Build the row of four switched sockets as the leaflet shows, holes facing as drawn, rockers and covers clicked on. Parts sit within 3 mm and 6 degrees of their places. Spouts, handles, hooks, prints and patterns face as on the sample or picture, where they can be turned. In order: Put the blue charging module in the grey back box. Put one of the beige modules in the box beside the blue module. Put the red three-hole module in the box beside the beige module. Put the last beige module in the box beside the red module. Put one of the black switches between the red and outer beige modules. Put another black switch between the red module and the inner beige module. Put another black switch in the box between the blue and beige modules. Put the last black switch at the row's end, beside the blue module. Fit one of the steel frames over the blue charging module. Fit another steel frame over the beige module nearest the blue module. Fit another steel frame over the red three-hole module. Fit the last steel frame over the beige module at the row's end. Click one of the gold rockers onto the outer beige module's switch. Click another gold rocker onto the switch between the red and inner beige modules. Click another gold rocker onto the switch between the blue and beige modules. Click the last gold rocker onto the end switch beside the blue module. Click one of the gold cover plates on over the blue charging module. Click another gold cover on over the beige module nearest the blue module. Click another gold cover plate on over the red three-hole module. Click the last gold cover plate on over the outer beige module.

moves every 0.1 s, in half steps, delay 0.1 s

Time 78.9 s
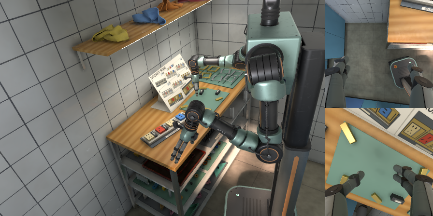C534 R531731635501600500513500599064t500458646i512540647m488540647e599662597 L497698453472596508559511580126t500575645i512426647m488426647e580678423

R540516579501538502500
R533524562500528500500
R521526537502516499500
R511524517
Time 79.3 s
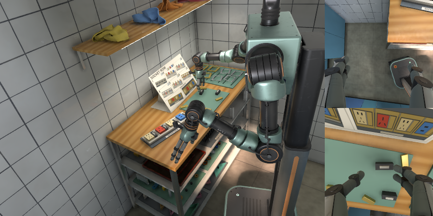C534 R539734652500600499540501591064t500458646i512540647m488540647e598656603 L497698453471595508559511580126t500575645i512426647m488426647e580678423

R504516505
R503508501
R501502497
hold
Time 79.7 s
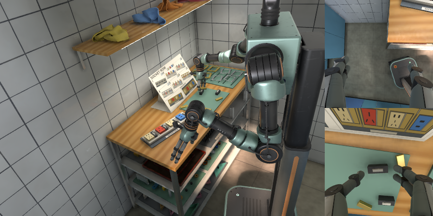C534 R540739655500600500543500590064t500458646i512540647m488540647e595656603 L497698453472596508559511580126t500575645i512426647m488426647e580678424

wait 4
R501496497
hold
R501496497
hold
hold
R501508497
